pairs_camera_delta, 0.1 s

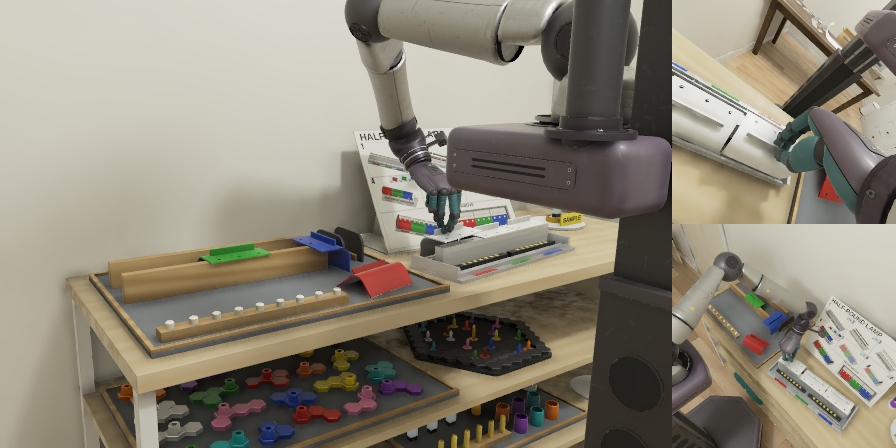R 225 4 1276, 6 97 22, 59 14 -79, 0, tips 16 39 124, 24 53 126, 6 54 125, -10 42 56, -22 42 51. Base. Camera 369, 1 -98 -22

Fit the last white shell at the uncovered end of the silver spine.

position x=+1 y=+7 z=+2 rotation rx=-0.4 ry=+0.0 rz=-0.5 thumb thumb_x=+3 thumb_y=+12 thumb_z=-4 index index_x=-2 index_y=-8 index_z=-3 middle middle_x=+0 middle_y=-4 middle_z=-2 ring ring_x=+0 ring_y=+0 ring_z=+0 little little_x=+1 little_y=+0 little_z=+0
